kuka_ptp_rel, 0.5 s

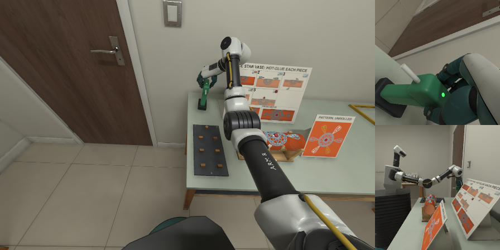R joints 80 22 56 43 -97 -74, 713 -361 143, 31 -14 -94, 42 91 1, 26, tips 16 25 124, 21 66 126, 4 67 125, -12 66 122, -27 62 109. Torso joints 193. Base. Camera 167 -34 501, 62 -27 -74, -34 -94 6

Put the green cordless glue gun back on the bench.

PTP_REL {A1 -0.05, A2 0.08, A3 -0.39, A4 0.06, A5 0.27, A6 -0.28}
GRIP(30.9)
SET_thumb({thumb_x -0.1, thumb_y -32.7, thumb_z 10.0})
SET_index({index_x 0.8, index_y 20.3, index_z 4.9})
SET_middle({middle_x 0.2, middle_y 10.9, middle_z 2.9})
SET_ring({ring_x -0.9, ring_y 8.4, ring_z 1.1})
SET_little({little_x -0.1, little_y 3.6, little_z 0.1})
